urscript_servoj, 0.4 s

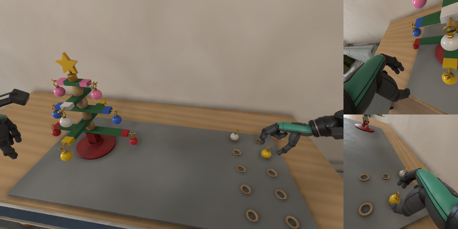R joints 75 73 -84 58 148 -63 -70, 519 -464 73, -3 35 -93, 79 58 19, 48, tips 15 15 124, 24 78 125, 6 79 126, -10 40 66, -22 39 59. L joints 70 77 -58 116 52 -81 66, 519 363 185, 0 1 -100, -88 -47 0, 48, tips 15 -15 124, 24 -78 125, 6 -78 125, -10 -40 66, -21 -39 60. Torso joints 220. Base. Head -9 28. Camera 159 -14 525, 80 -13 -59, -15 -99 2
servoj([1.3048, 1.2744, -1.4686, 1.0162, 2.5823, -1.1060, -1.2203]) # right
rq_move(127) # right
set_thumb([0.015, 0.015, 0.124]) # right
set_index([0.024, 0.078, 0.125]) # right
set_middle([0.006, 0.079, 0.126]) # right
set_ring([-0.010, 0.040, 0.066]) # right
set_little([-0.022, 0.039, 0.059]) # right
servoj([1.2254, 1.3376, -1.0116, 2.0202, 0.9119, -1.4121, 1.1504]) # left
rq_move(128) # left
set_thumb([0.015, -0.015, 0.124]) # left
set_index([0.024, -0.078, 0.125]) # left
set_middle([0.006, -0.078, 0.125]) # left
set_ring([-0.010, -0.040, 0.066]) # left
set_little([-0.021, -0.039, 0.060]) # left
set_torso([0.220])
set_base([0.000, 0.000, 0.0000])
set_head([-0.1497, 0.4808])

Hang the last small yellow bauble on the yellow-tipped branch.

servoj([1.2374, 1.2057, -1.4578, 0.9258, 2.6084, -1.0966, -1.2846]) # right
rq_move(167) # right
set_thumb([0.015, 0.023, 0.125]) # right
set_index([0.024, 0.070, 0.125]) # right
set_middle([0.006, 0.070, 0.126]) # right
servoj([1.2250, 1.3389, -1.0113, 2.0211, 0.9125, -1.4114, 1.1505]) # left
set_little([-0.021, -0.039, 0.059]) # left
set_base([0.000, 0.000, -0.0001])
